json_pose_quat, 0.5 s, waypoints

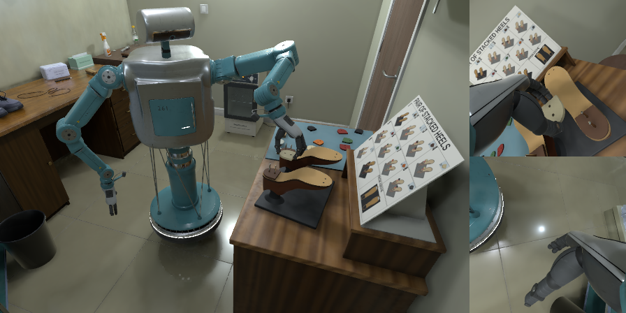R 108 -384 426, -49 -14 -86, 86 4 -50, 96, tips 15 -12 123, 21 106 124, 4 106 125. L 565 398 953, 1 0 -100, -66 -76 -1, 50, tips 14 -12 125, 24 -77 125, 7 -77 126. Base. Camera 1329 40 1476, -82 17 -55, 20 98 1
{"right": {"position": [0.108, -0.384, 0.426], "rotation": [0.140, -0.654, -0.708, 0.227], "gripper": 0.096, "thumb": [0.015, -0.012, 0.123], "index": [0.021, 0.106, 0.124], "middle": [0.004, 0.106, 0.125]}, "left": {"position": [0.565, 0.398, 0.953], "rotation": [0.002, -0.937, 0.350, -0.005], "gripper": 0.050, "thumb": [0.014, -0.012, 0.125], "index": [0.024, -0.077, 0.125], "middle": [0.007, -0.077, 0.126]}, "base": [0.000, 0.000, 0.000]}

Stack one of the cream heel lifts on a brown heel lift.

{"left": {"position": [0.572, 0.353, 0.943], "rotation": [0.002, -0.938, 0.346, -0.005], "gripper": 0.036, "thumb": [0.014, -0.018, 0.124], "index": [0.023, -0.074, 0.125], "middle": [0.007, -0.075, 0.124]}}
